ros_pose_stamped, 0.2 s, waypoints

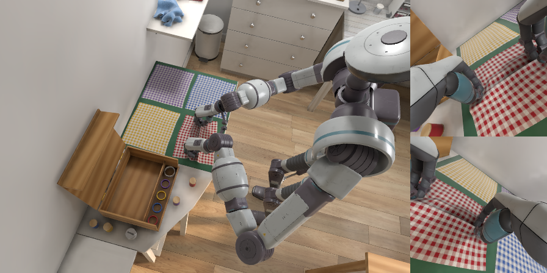R 581 -63 19, 0 1 -100, 100 4 0, 0, tips 24 55 150, 30 73 153, 5 59 153. L 570 120 19, 0 -1 -100, -100 -5 0, 0, tips 22 -58 151, 30 -69 154, 6 -57 152. Base. Camera 440 741 1328, 7 -49 -87, -95 -29 9
right_pose: {position: {x: 0.5806, y: -0.0632, z: 0.0190}, orientation: {x: -0.692, y: -0.722, z: -0.003, w: 0.002}}
right_gripper: {position: 0.0000}
right_thumb: {thumb_x: 0.0238, thumb_y: 0.0554, thumb_z: 0.1501}
right_index: {index_x: 0.0297, index_y: 0.0732, index_z: 0.1531}
right_middle: {middle_x: 0.0052, middle_y: 0.0589, middle_z: 0.1531}
left_pose: {position: {x: 0.5701, y: 0.1198, z: 0.0193}, orientation: {x: 0.724, y: -0.690, z: 0.005, w: 0.002}}
left_gripper: {position: 0.0000}
left_thumb: {thumb_x: 0.0215, thumb_y: -0.0580, thumb_z: 0.1512}
left_index: {index_x: 0.0300, index_y: -0.0690, index_z: 0.1537}
left_middle: {middle_x: 0.0062, middle_y: -0.0567, middle_z: 0.1524}
base: {forward: 0.0000, left: 0.0000, turn_left: 0.000}

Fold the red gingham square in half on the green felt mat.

right_pose: {position: {x: 0.5814, y: -0.0637, z: 0.0200}, orientation: {x: -0.692, y: -0.722, z: -0.002, w: 0.003}}
right_thumb: {thumb_x: 0.0246, thumb_y: 0.0734, thumb_z: 0.1421}
right_index: {index_x: 0.0293, index_y: 0.0602, index_z: 0.1481}
right_middle: {middle_x: 0.0065, middle_y: 0.0516, middle_z: 0.1493}
left_pose: {position: {x: 0.5714, y: 0.1202, z: 0.0203}, orientation: {x: 0.724, y: -0.690, z: 0.003, w: 0.003}}
left_thumb: {thumb_x: 0.0247, thumb_y: -0.0803, thumb_z: 0.1405}
left_index: {index_x: 0.0287, index_y: -0.0539, index_z: 0.1473}
left_middle: {middle_x: 0.0066, middle_y: -0.0512, middle_z: 0.1489}
base: {forward: 0.0000, left: 0.0001, turn_left: 0.000}
